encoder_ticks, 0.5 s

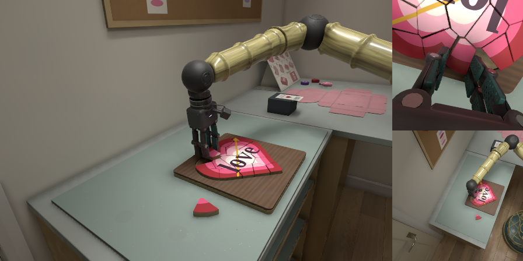R joints 111 28 70 100 105 86 -104, 732 -49 62, -2 -13 -99, 16 98 -14, 39. Torso joints 521. Camera 409 546 417, 47 -78 -40, -86 -50 -4
3312,2368,2850,3182,3245,3026,863,39,521

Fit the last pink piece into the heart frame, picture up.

3307,2369,2846,3186,3239,3019,867,29,521
